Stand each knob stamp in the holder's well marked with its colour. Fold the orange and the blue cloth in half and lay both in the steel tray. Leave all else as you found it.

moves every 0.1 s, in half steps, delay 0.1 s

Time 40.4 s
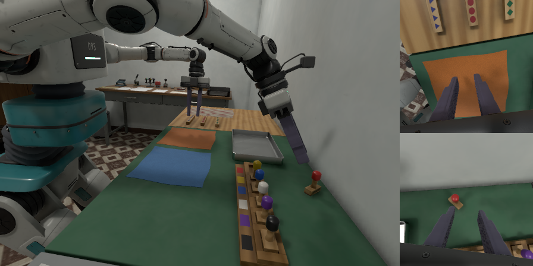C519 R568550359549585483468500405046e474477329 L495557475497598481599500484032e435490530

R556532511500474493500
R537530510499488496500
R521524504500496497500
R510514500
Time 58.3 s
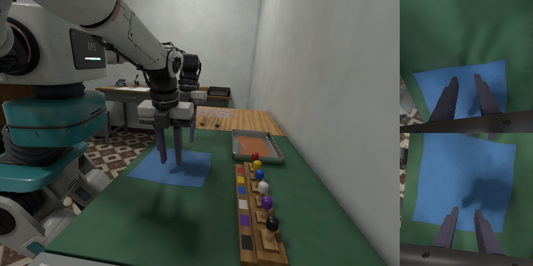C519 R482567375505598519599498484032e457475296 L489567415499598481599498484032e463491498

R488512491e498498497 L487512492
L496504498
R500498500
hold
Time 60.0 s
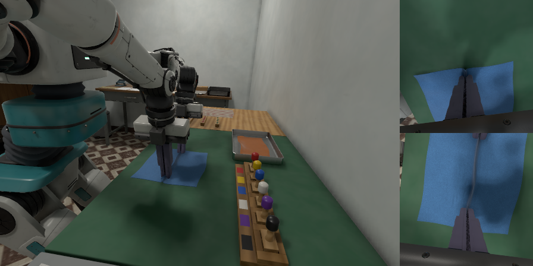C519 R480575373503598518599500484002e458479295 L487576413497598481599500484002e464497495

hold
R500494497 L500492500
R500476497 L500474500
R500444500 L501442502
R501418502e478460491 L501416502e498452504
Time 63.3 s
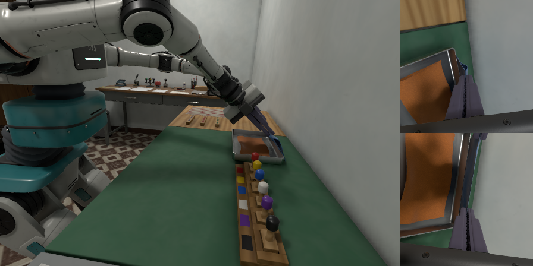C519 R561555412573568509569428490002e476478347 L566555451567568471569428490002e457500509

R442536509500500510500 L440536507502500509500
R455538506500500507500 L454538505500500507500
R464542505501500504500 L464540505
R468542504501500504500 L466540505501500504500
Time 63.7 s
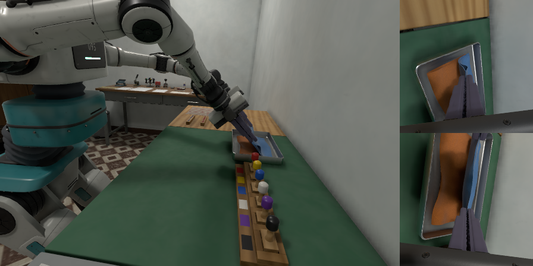C519 R550563413569572510572432490002e476479347 L555563453564571472572431490002e452502515

R472534503 L472534503501502504500
R478526504500500503514 L480526503500502503514
L488512501
hold
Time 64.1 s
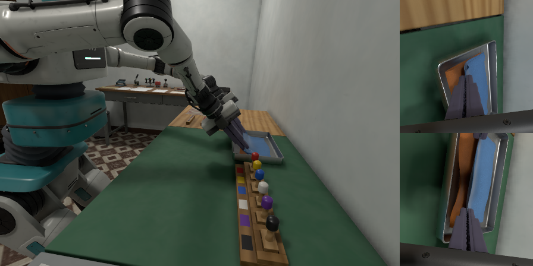C519 R545569414568573510574433490002e477482347 L551569453563573471573433490002e450504517

R500496500 L500498500
hold
hold
hold
hold
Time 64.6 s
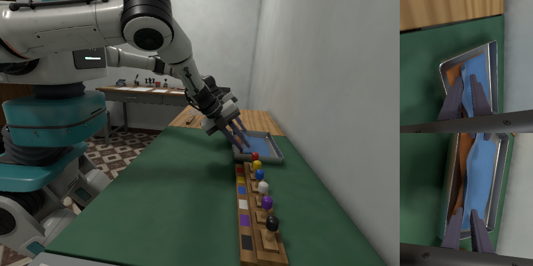C519 R545569414568573510574433490016e477481347 L551569453562573471573433490016e450504517

hold
R490490500 L490488500
R480476503 L480476503501500502500
R467460502500500503500 L467460509502498503500
R456452498502500509540e489454486 L456450515502498509540
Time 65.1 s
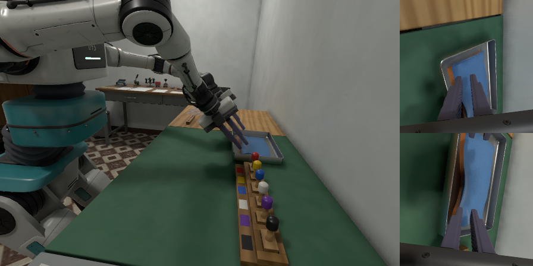C519 R541564414567574510574434490016e476478345 L547564454562573472574434490016e447502520

R452446489502500519540 L451446524503500518540
R450444483504502529540 L447444529504500529540
R447442479505502536540 L442440536505500536540
R443438477505500536540 L439438538506500538540
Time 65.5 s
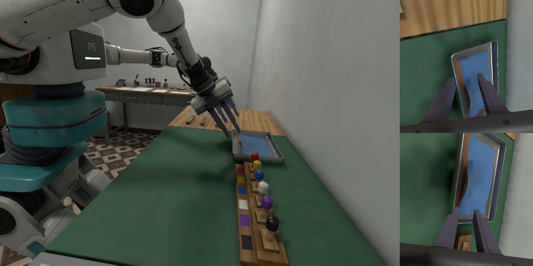C519 R530551411552585511585449487050e473467337 L535551461547584475585449488059e444493524

R443438480505498536540 L440438537505502536540
R448444481505500534540 L445442533503502535540e501458494
R463458487505500526539 L458456524502500526529
R477474492502500516500 L474472515502500516500
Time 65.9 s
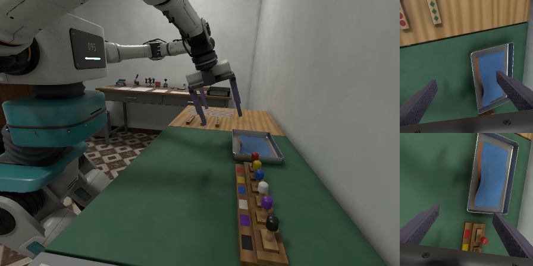C519 R520540407533593515594469486118e470464330 L525540467528593477594469487128e443487524

R489488496500500507500 L488488507502500509500
R496496498500500503500
hold
hold
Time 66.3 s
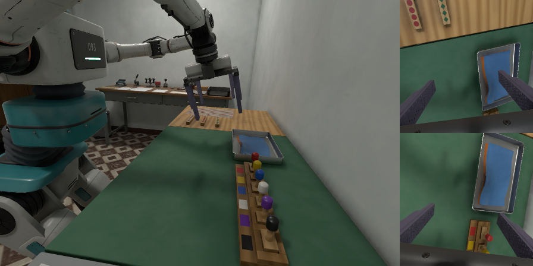C519 R518538407528595515596474486128e469464328 L522538468523595477596474487128e443484523

hold
hold
hold
hold
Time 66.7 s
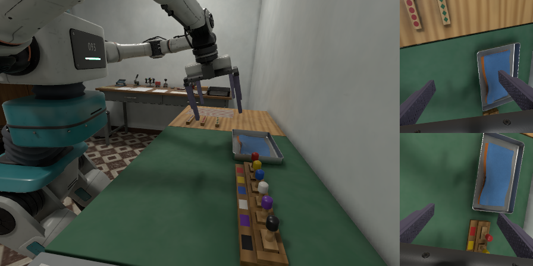C519 R518538407528595515596474486128e469464328 L522538469523595477596474487128e443484523

hold
hold
hold
hold
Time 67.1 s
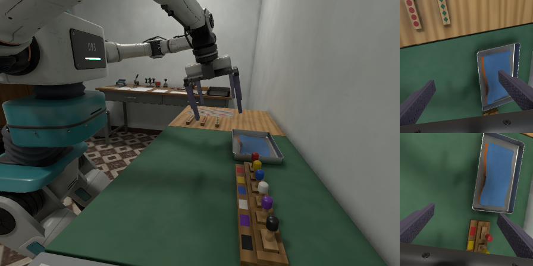C519 R518538407528595515596474486128e469464328 L522538468523595477596474487128e443484523

done
